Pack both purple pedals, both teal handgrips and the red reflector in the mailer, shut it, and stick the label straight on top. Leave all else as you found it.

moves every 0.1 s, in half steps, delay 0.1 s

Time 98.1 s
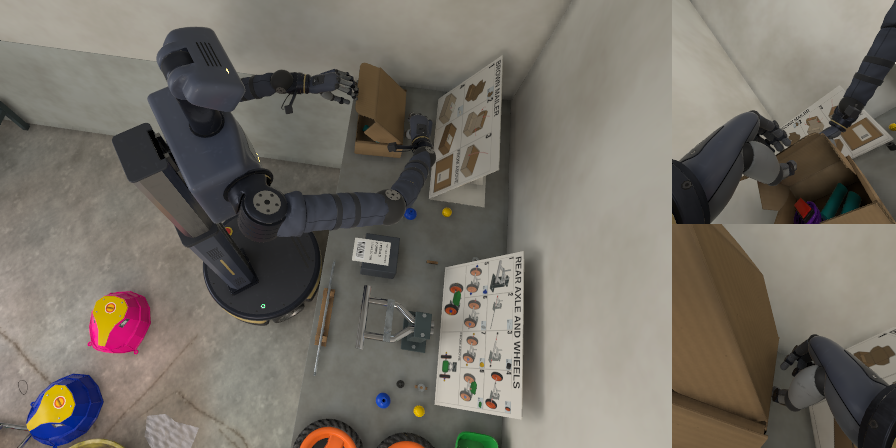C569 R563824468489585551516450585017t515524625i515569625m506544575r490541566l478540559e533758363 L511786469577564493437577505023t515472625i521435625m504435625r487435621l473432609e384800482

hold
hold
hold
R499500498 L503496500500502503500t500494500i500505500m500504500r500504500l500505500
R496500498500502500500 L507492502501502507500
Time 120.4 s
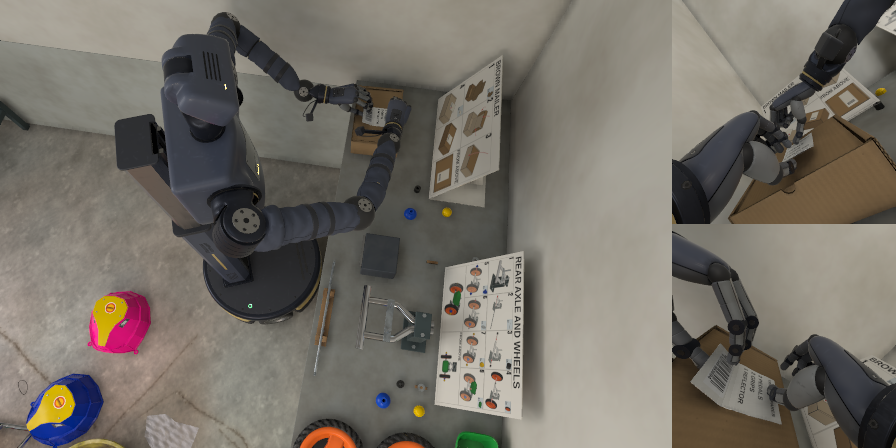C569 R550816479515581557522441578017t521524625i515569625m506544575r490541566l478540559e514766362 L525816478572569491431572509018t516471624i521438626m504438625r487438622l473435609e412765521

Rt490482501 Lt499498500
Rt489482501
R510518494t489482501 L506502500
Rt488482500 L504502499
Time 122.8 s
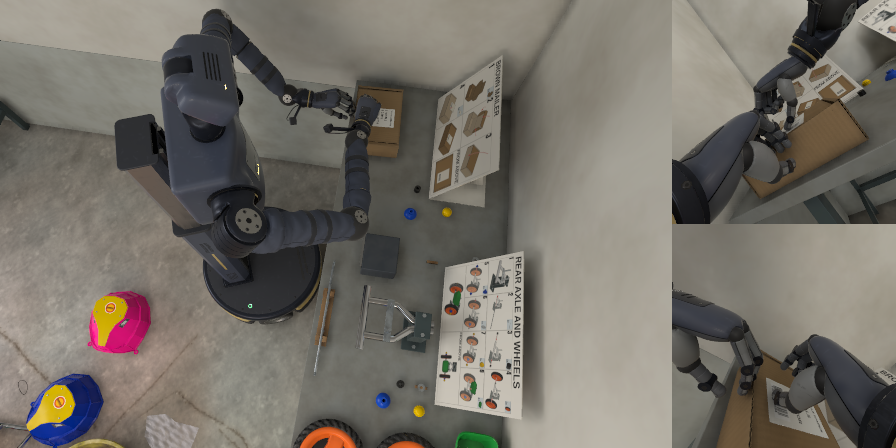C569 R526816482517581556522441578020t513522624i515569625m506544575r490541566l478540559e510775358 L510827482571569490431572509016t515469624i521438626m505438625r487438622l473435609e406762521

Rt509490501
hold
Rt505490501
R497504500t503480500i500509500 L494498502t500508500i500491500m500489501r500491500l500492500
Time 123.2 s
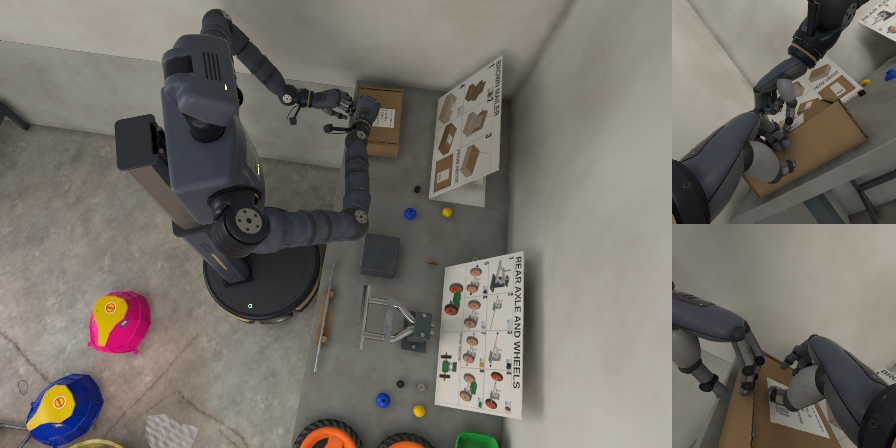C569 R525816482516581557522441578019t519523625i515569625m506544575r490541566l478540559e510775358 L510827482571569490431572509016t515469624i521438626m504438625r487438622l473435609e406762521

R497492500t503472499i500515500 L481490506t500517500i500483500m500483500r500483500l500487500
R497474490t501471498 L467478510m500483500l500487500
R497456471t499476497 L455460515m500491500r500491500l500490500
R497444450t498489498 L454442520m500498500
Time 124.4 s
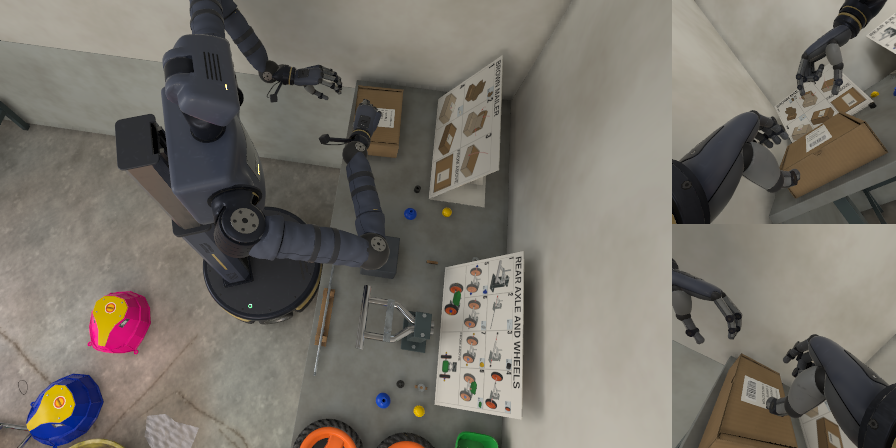C569 R523795459516581557522441578041t515509624i515584625m506544575r490541566l478540559e521760333 L496807490571570490431572509050t515486624i521421626m504420625r487420622l473418610e404731528

hold
hold
hold
hold
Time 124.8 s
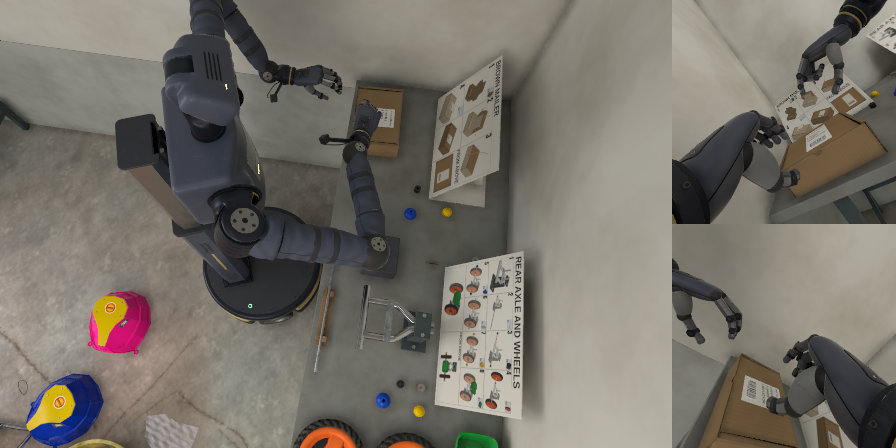C569 R523795459516581556522441578040t515509624i515584625m506544575r490541566l478540559e521760333 L496807490571569490431572509050t515486624i521421626m504420625r487420622l473418610e404731528

hold
hold
hold
hold
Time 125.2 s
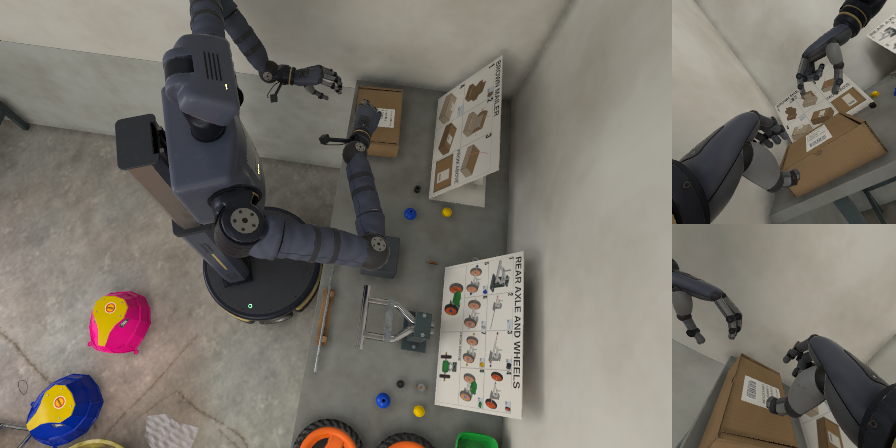C569 R523795459516581556522441578040t515509624i515584625m506544575r490541566l478540559e521760333 L496807490571569490431572509050t515486624i521421626m504420625r487420622l473418610e404731528

done
